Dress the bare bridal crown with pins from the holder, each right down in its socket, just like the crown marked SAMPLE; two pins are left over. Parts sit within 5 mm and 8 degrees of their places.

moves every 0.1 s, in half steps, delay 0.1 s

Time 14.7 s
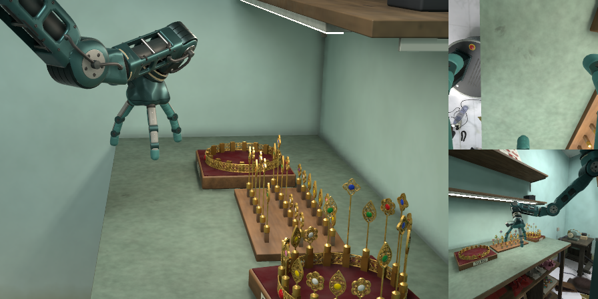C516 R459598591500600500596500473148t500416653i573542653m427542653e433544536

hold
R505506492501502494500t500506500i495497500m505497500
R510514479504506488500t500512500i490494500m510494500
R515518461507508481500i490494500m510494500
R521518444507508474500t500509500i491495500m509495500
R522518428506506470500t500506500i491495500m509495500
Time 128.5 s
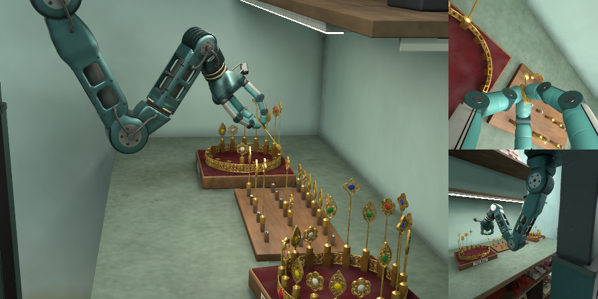C516 R522593623566574484515466407000t500493651i509505652m494504651e445594602

R501494504521528515500
R501492504521530515500
R499494503520530513500
R499494503520530513500
R499494503520530513500
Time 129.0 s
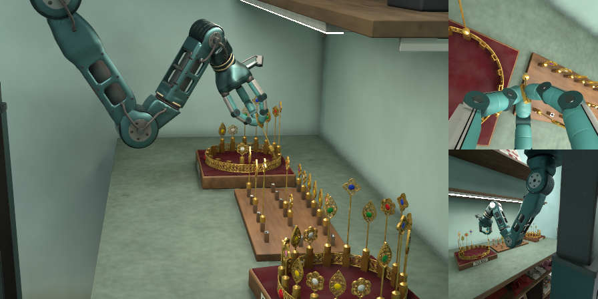C516 R522592624551585484492486401000t500493651i509505652m494504651e451591604

R501494502520530513500
R501496502520530513500
R501498502520530516500
R501496502520530516500
R501496502519530514500
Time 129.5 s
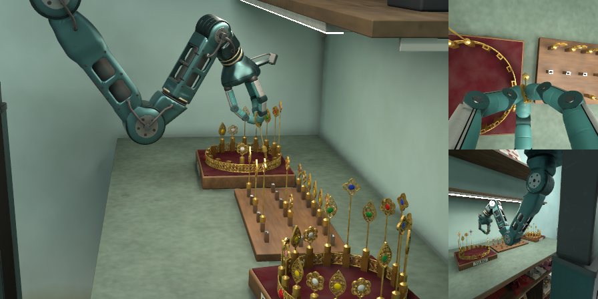C516 R521591625535593489465502406000t500493651i509505652m494504651e455589604

R500498500519530514500
R500498500519530514500
R501498502519530514500
R503500501516528513500
R502500499512522511500
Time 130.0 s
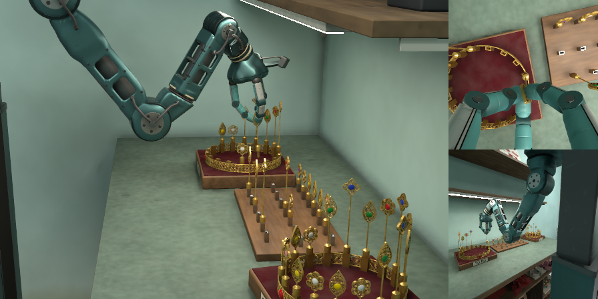C516 R521590625518598499437511423000t500493651i509505652m494504651e459587603

R500498500507512507500
hold
hold
hold
R499502498499500498500
R497506499495500496500
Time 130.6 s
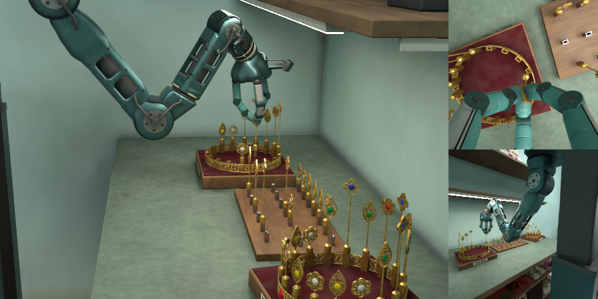C516 R521590625514599502431512429000t500493651i509505652m494504651e459586602

R496508501492500495500
R496508501
R500510500
R502512499
R500512500
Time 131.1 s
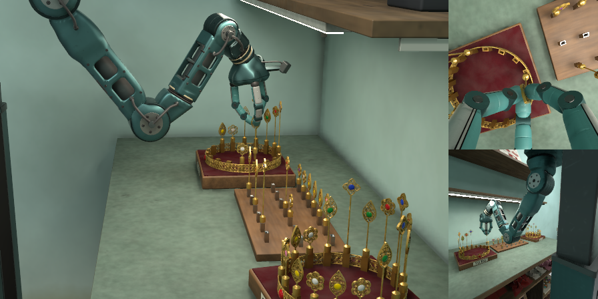C516 R520592625516599499431511429000t500493651i509505652m494504651e457587603

R500512500
R500512500
R500512500
R500512500
R500510500
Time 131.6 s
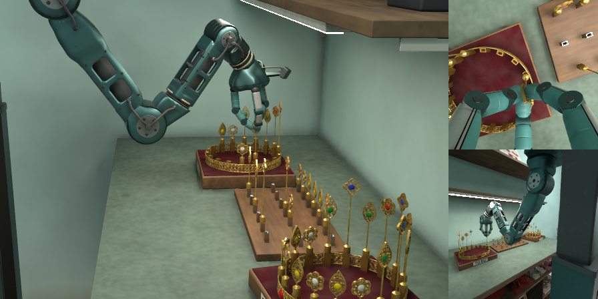C516 R521596625516599499431511429000t500493651i509505652m494504651e455589602

R500510500
R500510500
hold
hold
R500504500i484491490
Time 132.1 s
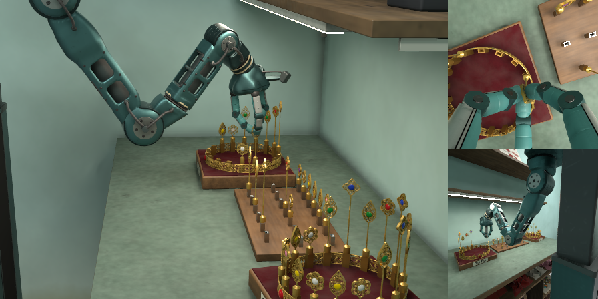C516 R521598625516599499431511429000t500493651i509505652m494503651e454590602

Rt500505497i489494493m507496495
Rt500496500i499499498m498501500
Rt500489501i506503500m491505502
Rt500488501i507504500m490506502
Rt500490502i507504501m489506502
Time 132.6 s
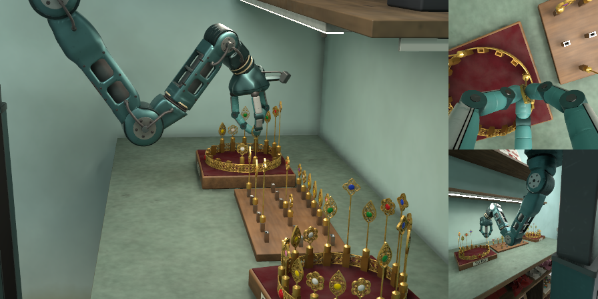C516 R521598625516599499431511429009t500487651i512507652m490506651e454590602

Rt500497501i504502501m495503501
Ri501500500m499501500
R500496500
R500478500
R500458500
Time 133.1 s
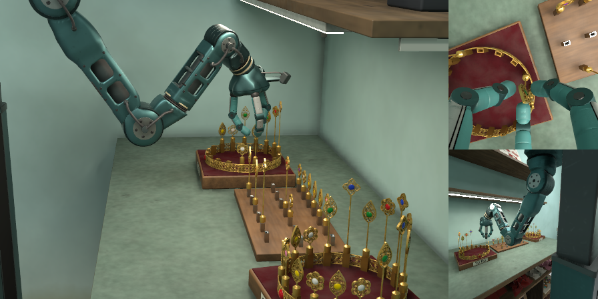C516 R521598625516599499431511429022t500481653i517510652m483510652e454590602

R501446497504500499500
R501444490508498502500
R505452461514492503500
R512464430520488501500
R519480404524484501500
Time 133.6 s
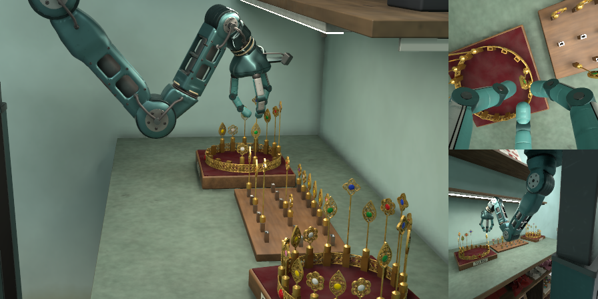C516 R521585622515599505433514428021t500481653i516510652m483510652e462585600

R520494389525482502500
R523502385528480503500
R524506387528480503500
R526510390527480504500
R529510390524480504500
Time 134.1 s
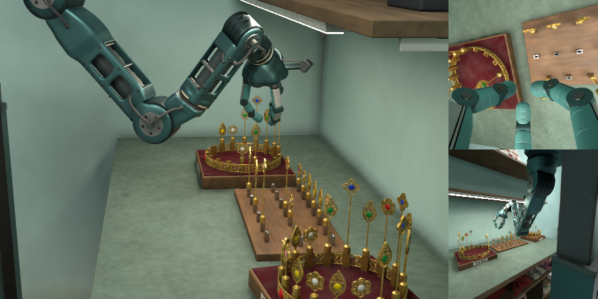C516 R526583594510594531445531423021t500481653i516510652m483510652e465581576

R532510391520482506500
R530510397516484506500
R526508416512488507500
R518504440507490507500
R511502469
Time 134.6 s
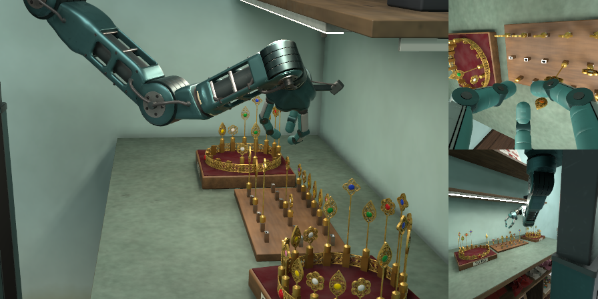C516 R534586565498587550455544422021t500481653i516510652m483510652e474561554

hold
R498502501500500500500
hold
hold
R499520503498500501500
